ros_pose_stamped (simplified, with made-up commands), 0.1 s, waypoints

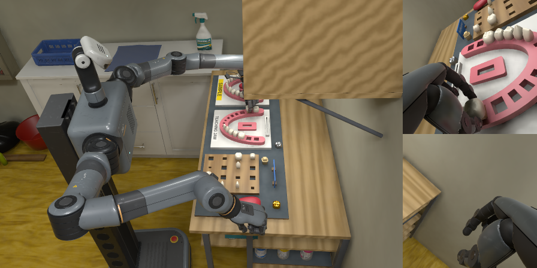R 539 -430 330, 0 -1 -100, 100 -1 0, 13, tips 17 26 123, 25 66 125, 6 44 75, -13 40 67. L 624 429 75, 2 0 -100, -32 95 -1, 14, tips 16 -25 123, 25 -66 124, 6 -45 63, -14 -43 57. Camera 473 -1008 1270, -6 73 -69, 100 -1 -9
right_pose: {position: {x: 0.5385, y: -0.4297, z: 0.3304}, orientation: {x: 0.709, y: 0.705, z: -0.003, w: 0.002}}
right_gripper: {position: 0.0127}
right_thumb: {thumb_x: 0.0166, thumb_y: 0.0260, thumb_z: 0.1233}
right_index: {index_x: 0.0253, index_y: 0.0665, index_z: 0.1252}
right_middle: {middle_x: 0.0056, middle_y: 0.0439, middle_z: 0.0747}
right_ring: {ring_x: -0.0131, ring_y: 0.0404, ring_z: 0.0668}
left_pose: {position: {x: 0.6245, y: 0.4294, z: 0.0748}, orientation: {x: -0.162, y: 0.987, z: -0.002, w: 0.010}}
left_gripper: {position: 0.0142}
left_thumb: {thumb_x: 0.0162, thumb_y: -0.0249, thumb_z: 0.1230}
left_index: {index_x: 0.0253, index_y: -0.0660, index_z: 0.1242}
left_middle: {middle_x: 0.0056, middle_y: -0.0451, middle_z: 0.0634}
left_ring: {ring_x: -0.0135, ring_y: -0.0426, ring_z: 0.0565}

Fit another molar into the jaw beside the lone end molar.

right_pose: {position: {x: 0.5396, y: -0.4299, z: 0.3303}, orientation: {x: 0.707, y: 0.708, z: -0.003, w: 0.000}}
right_gripper: {position: 0.0137}
right_thumb: {thumb_x: 0.0168, thumb_y: 0.0253, thumb_z: 0.1234}
right_index: {index_x: 0.0254, index_y: 0.0665, index_z: 0.1252}
right_middle: {middle_x: 0.0056, middle_y: 0.0432, middle_z: 0.0743}
right_ring: {ring_x: -0.0134, ring_y: 0.0407, ring_z: 0.0660}
left_pose: {position: {x: 0.6238, y: 0.4299, z: 0.0640}, orientation: {x: -0.160, y: 0.987, z: -0.002, w: 0.008}}
left_gripper: {position: 0.0006}
left_thumb: {thumb_x: 0.0194, thumb_y: -0.0395, thumb_z: 0.1201}
left_index: {index_x: 0.0243, index_y: -0.0521, index_z: 0.1203}
left_middle: {middle_x: 0.0056, middle_y: -0.0441, middle_z: 0.0646}
left_ring: {ring_x: -0.0134, ring_y: -0.0419, ring_z: 0.0565}
